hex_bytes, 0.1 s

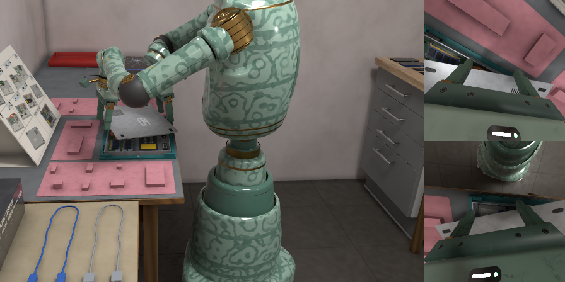R -136 594 1586, 14 99 6, 43 0 -90, 91. L -336 593 1491, -14 99 -6, -43 0 90, 91. Base. Camera 1446, 2 40 92, 100 -5 0

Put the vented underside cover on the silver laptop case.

7F68B47FF7E08128962DE8087CB7FE7E780D8982D1800800800
